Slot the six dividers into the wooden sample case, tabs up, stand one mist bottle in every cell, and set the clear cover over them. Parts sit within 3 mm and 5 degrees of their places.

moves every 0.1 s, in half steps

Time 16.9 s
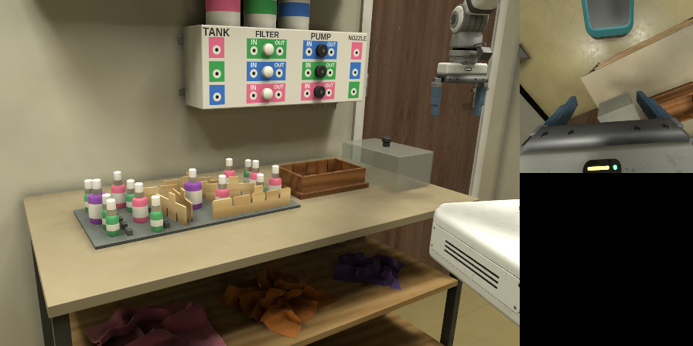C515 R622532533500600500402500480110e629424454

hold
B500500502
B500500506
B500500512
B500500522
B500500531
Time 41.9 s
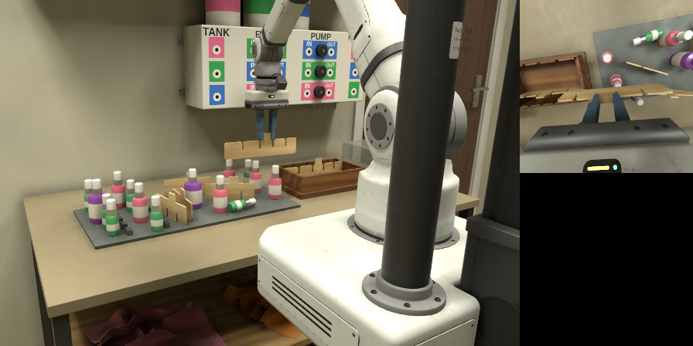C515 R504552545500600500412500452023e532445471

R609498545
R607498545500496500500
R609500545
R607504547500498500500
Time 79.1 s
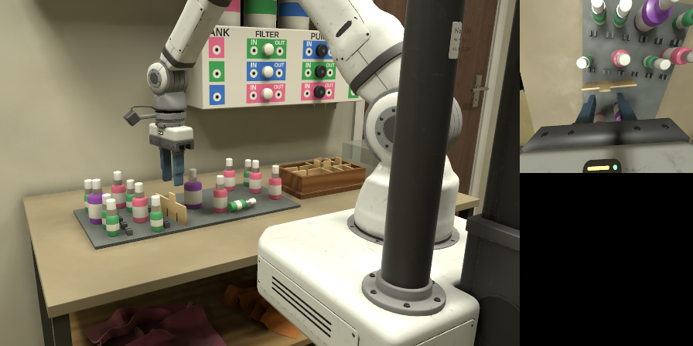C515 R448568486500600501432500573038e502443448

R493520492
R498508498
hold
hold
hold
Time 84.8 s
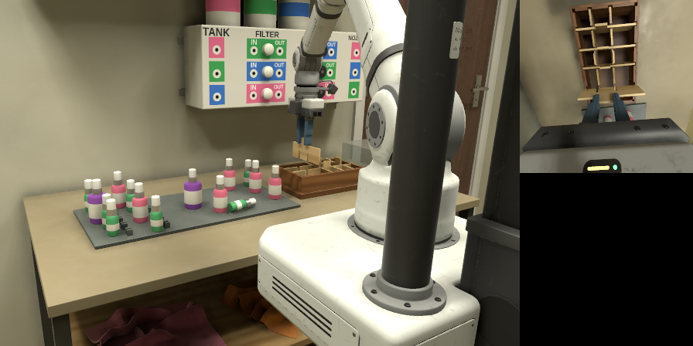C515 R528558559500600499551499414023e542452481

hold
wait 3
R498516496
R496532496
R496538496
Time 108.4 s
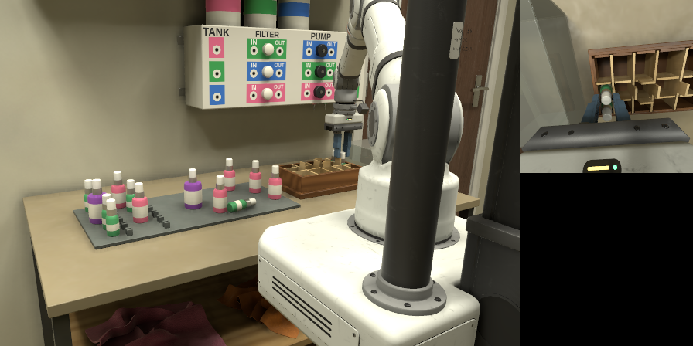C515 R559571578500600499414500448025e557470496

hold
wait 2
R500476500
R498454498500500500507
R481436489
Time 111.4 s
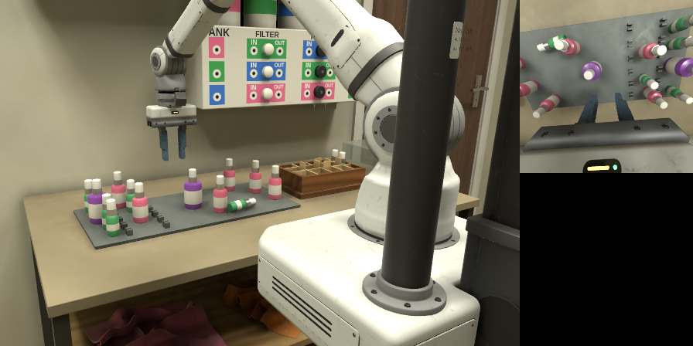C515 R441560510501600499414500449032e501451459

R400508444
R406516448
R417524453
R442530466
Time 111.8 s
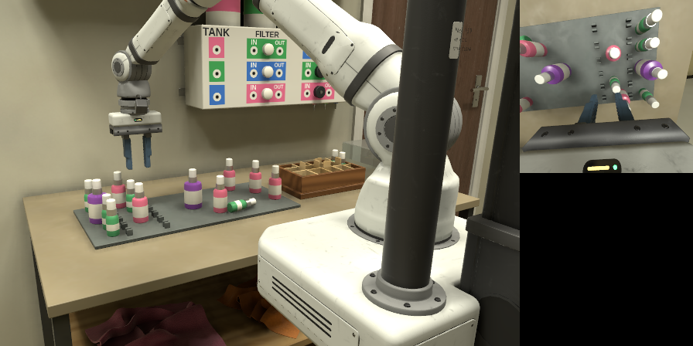C515 R423564500500600499414500449032e491458455

R467528480
R486518493
hold
hold
hold
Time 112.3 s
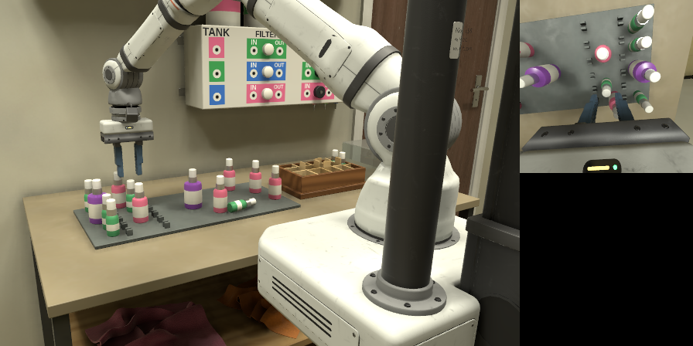C515 R420567498500600499414500449032e487461454

hold
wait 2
R502516496502500500500
R502530496
R502536496
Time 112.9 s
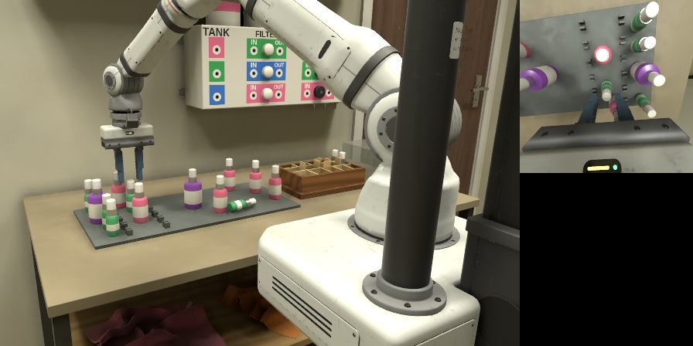C515 R420571498500600500414500449032e486462455

R500528498
R500516498
hold
R500500500
R500500500500500500468
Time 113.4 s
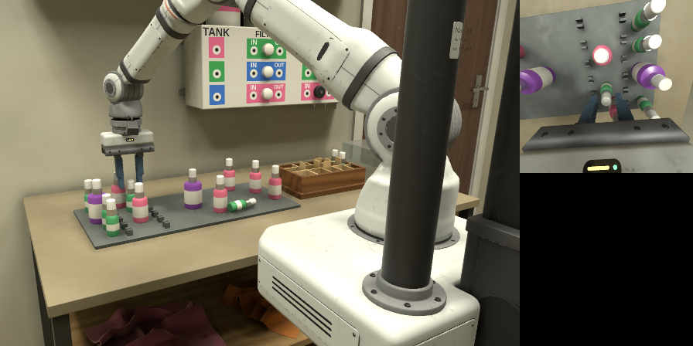C515 R420574498500600500414500449032e485464455

hold
hold
hold
hold
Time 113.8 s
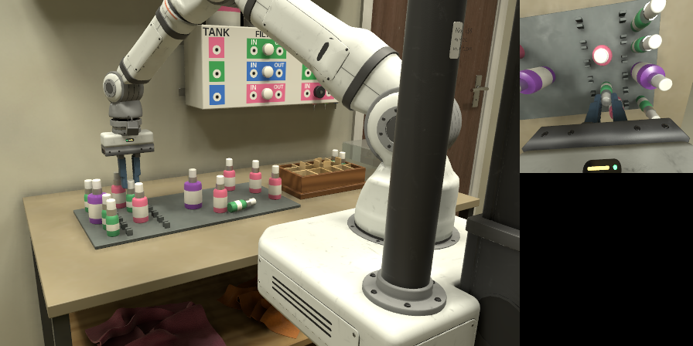C515 R420574498500600500414500449017e485464455

hold
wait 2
R500476500
R500450500
R500418500
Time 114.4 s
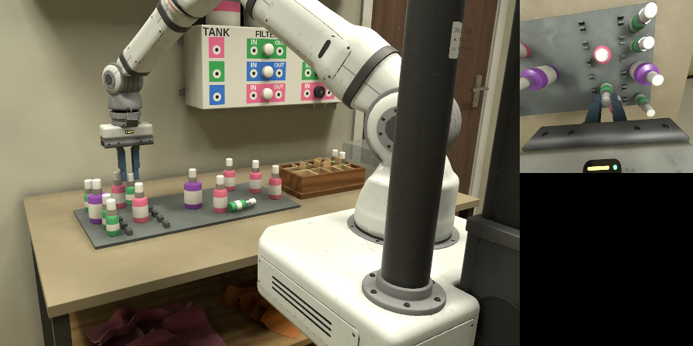C515 R420567498500600500414500449017e487461454

R506404502
R523406511
R547424521
R574446535
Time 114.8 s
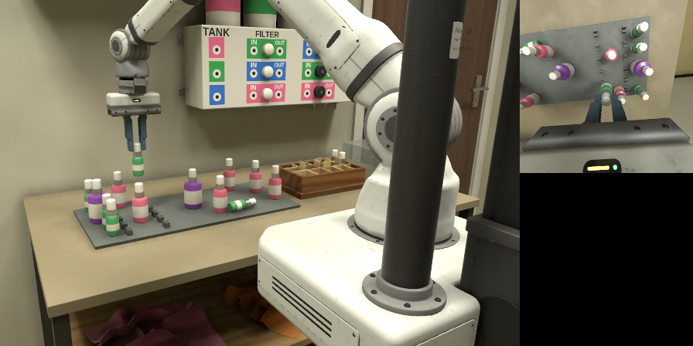C515 R426550501500600500414500449017e494452452

R591464544
R601480549
R605492549
R605496549
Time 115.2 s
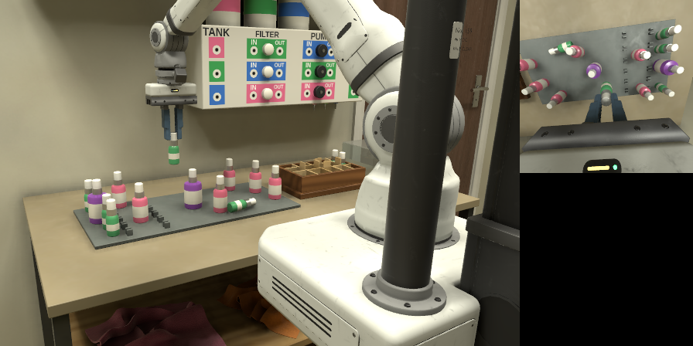C515 R447547511500600500414500449017e506445454

R605498549500500498500
R605496549
R606498551
R606496551
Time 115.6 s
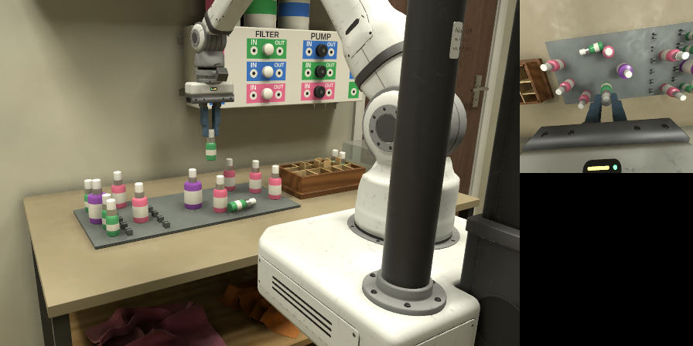C515 R468546521500600500414500449017e516441457

R605496549
R605496549
R605496549
R605498549
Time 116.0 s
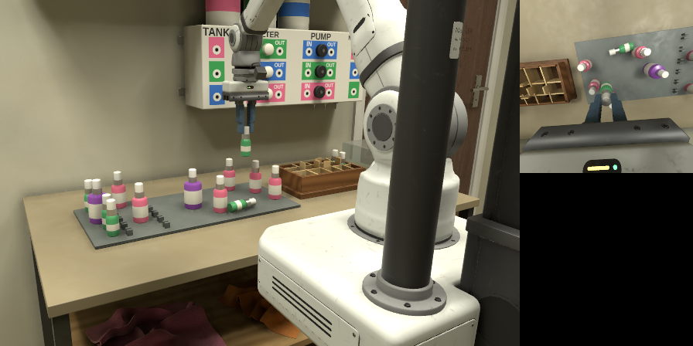C515 R490545532500600500414500449017e526439461

R605496549
R606496551
R604496551
R603498549
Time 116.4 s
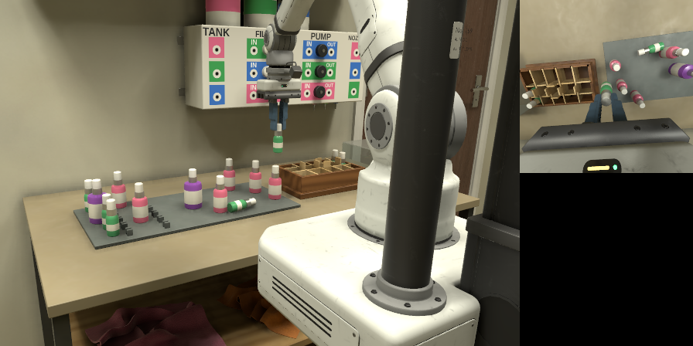C515 R511545542500600500414500449017e535439465

R605498549
R605496549
R606496551
R604496551
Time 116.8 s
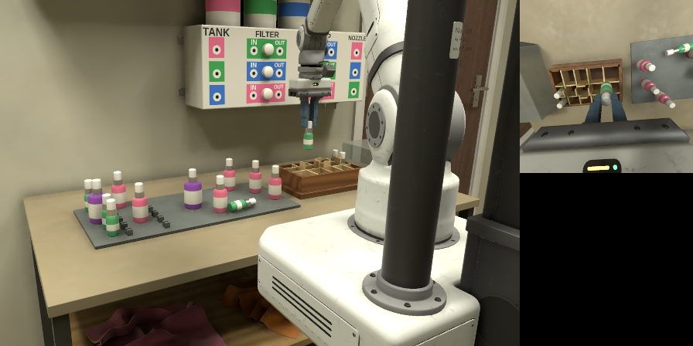C515 R533544553500600500414500449017e544441470

R605498549
R605498549
R603502549
R597510548
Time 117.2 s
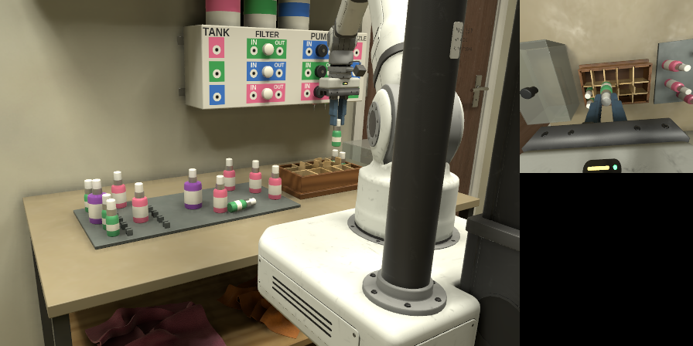C515 R554544563500600500414500449017e553446477

R587520542498500498500
R562526530
R537528518
R514518507502500500500
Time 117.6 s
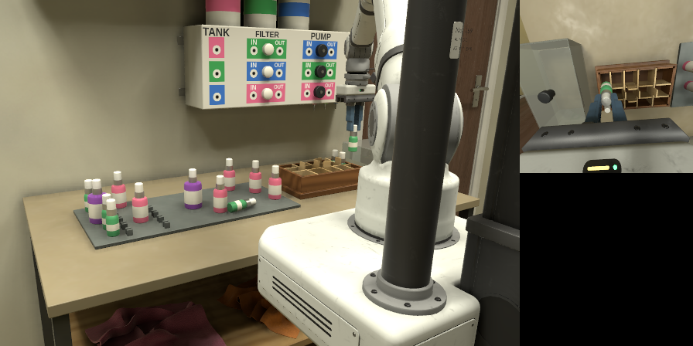C515 R565550568501600499414500448017e560453483

hold
hold
hold
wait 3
R500516500
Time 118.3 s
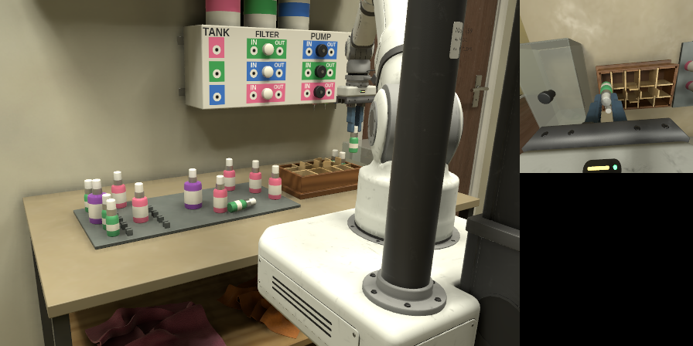C515 R565550568500600500414500449017e560453484

R502534500
R502542500
R502534498
R500528498
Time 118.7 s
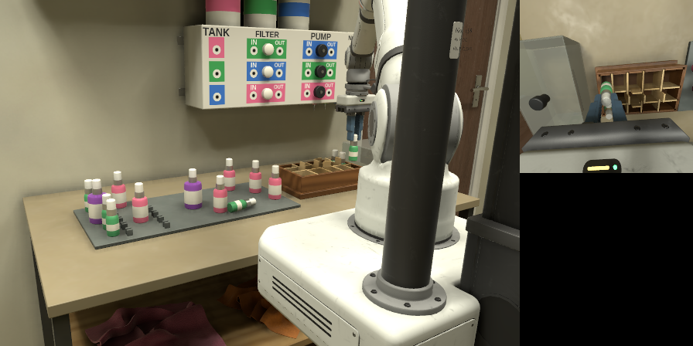C515 R565557569500600500414500449017e560456486

R500526498
R500528500
R500528500
R500528500
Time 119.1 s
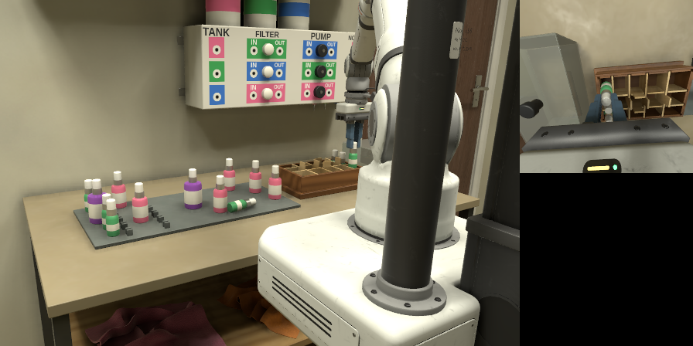C515 R565563568500600500414500449017e560458488

R500528500
R500532500
R500532500
R500526500
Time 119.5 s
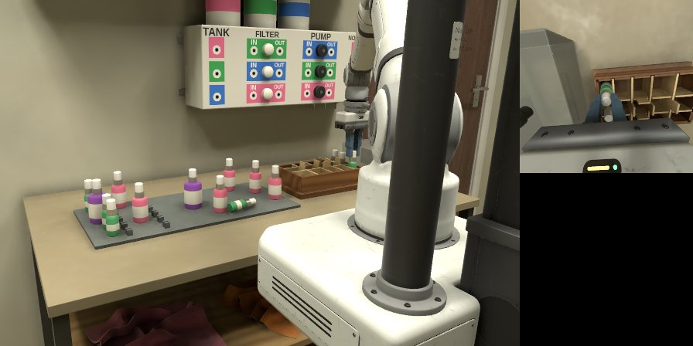C515 R565569568500600500414500449017e560461490

R500518500
R500510498
hold
R500500500
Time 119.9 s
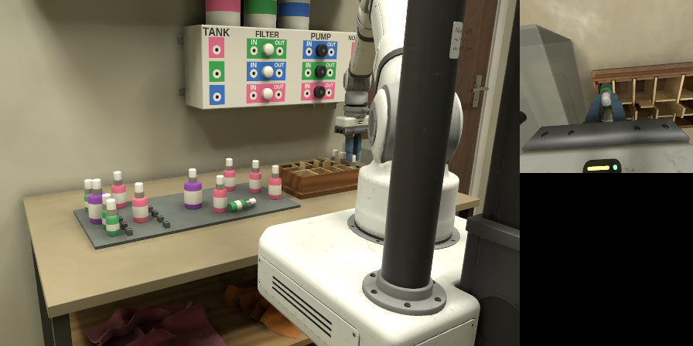C515 R565572568500600500414500449017e560462491

hold
R500500500500500500510
R500500500500500500508
hold
hold
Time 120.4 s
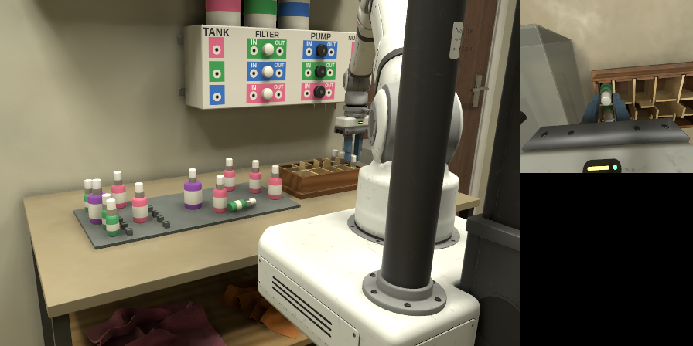C515 R565572568500600500414500449025e560462491

hold
hold
R500494500
R500476500
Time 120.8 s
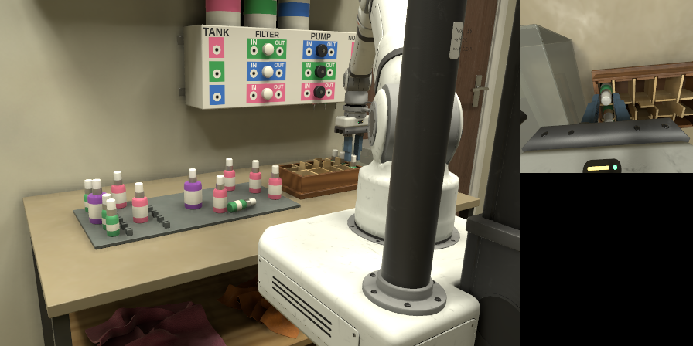C515 R565571568500600500414500449025e560462491

R498454498500500500507
R487438489
R469434480
R441444462
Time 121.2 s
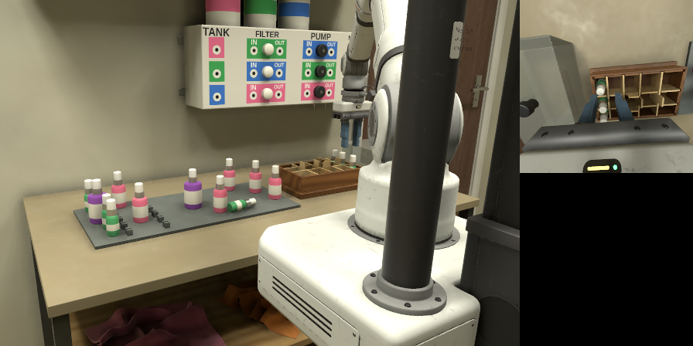C515 R561559566500600500414500449032e559456486

R420460449
R408480440
R406494438
R404502438
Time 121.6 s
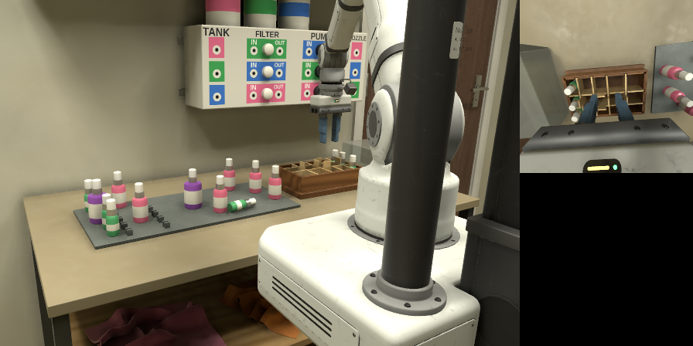C515 R543556554501600500414501449032e550446477

R404504436
R404504436500500502500
R404502438
R404502438
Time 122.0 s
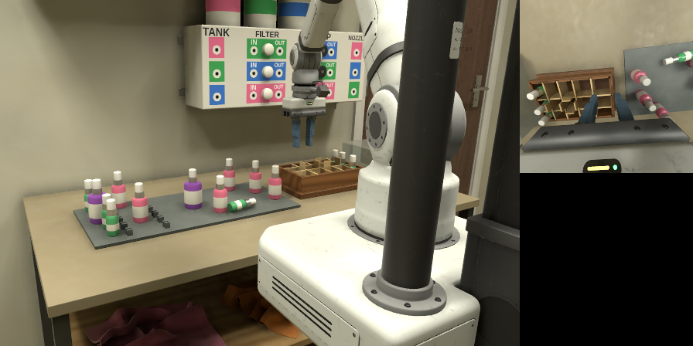C515 R523556541500600500414500449032e542441470

R404502438
R406504438
R406502438
R404502438
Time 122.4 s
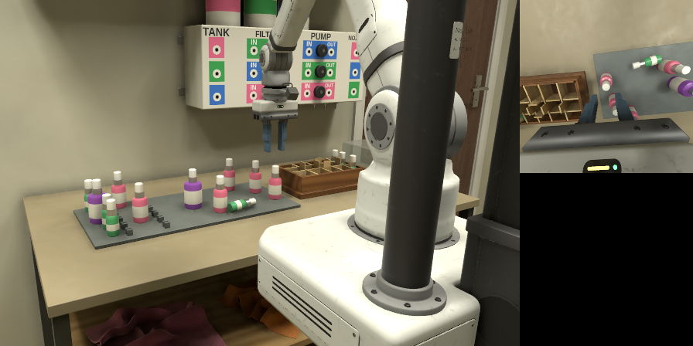C515 R504557528500600500414500449032e533438463

R404502438
R404504438
R404504436
R404502436
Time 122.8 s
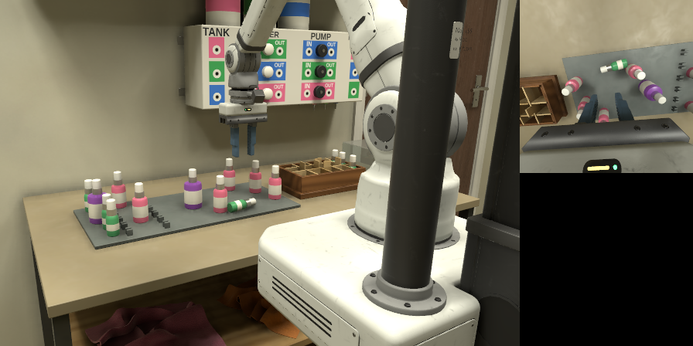C515 R484558515500600500414500449032e524438458

R406502438
R406504438
R404504438
R404504438
